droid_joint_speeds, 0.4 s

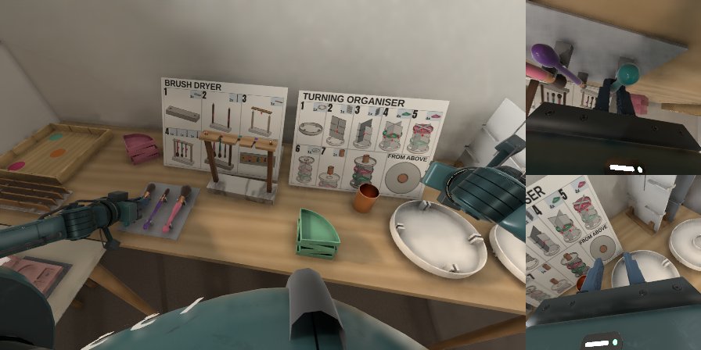R joints 35 58 -44 124 13 -85 -105, 513 -328 212, 75 -33 -57, -41 -91 -2, 37. L joints 2 75 -40 99 2 -18 76, 465 448 25, 77 -1 -64, 0 100 -1, 12. Torso joints 426. Base. Head 10 46. Camera 109 14 575, 69 12 -72, 17 -99 0

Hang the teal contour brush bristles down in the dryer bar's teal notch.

[0.00, 0.00, 0.00, 0.00, 0.00, 0.00, 0.00, 0.66, -0.25, 0.25, 0.19, 0.24, -0.09, -0.04, 0.25, 1.00, 0.000, 0.000, 0.000, 0.000, 0.00, 0.00]
